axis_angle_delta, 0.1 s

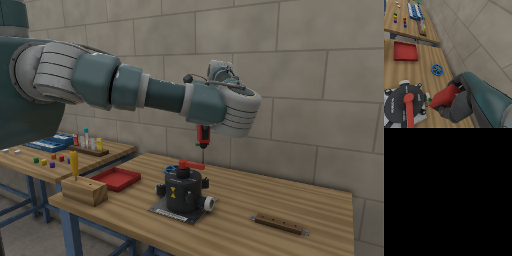R 583 -193 312, -4 2 -100, 70 71 -1, 37, tips 15 19 124, 20 70 125, 3 71 125, -12 65 122, -28 66 109. Base. Camera -266 -640 538, 84 49 -24, 50 -87 -1

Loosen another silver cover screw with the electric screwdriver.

position: -0.2 4.9 0.9; rotation: -0.97 -0.23 0.00 0.7; gripper: 2.1; thumb: 0.1 2.3 -0.5; index: 0.0 -1.3 -0.4; middle: 0.1 -0.7 -0.2; ring: 0.0 -0.2 -0.1; little: 0.0 0.0 0.0
base: 0.0 0.0 0.0
